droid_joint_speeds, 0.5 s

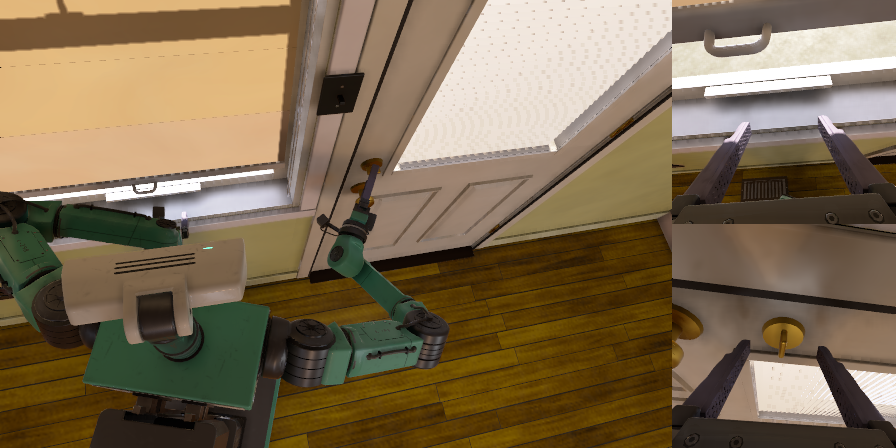R joints 41 71 -89 99 -59 -60 -132, 552 -312 1001, 99 -16 2, -1 3 100, 80. L joints 69 56 -101 138 -163 93 108, 375 173 912, 66 25 -71, 34 -94 0, 80. Torso joints 817. Camera -44 -138 2117, 38 -8 -92, 14 -98 15

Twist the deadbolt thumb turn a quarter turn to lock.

[-0.17, 0.28, -0.07, 0.30, -0.14, -0.20, 0.10, 0.01, 0.00, 0.00, 0.00, 0.00, 0.00, 0.00, 0.00, 0.00, 0.000]
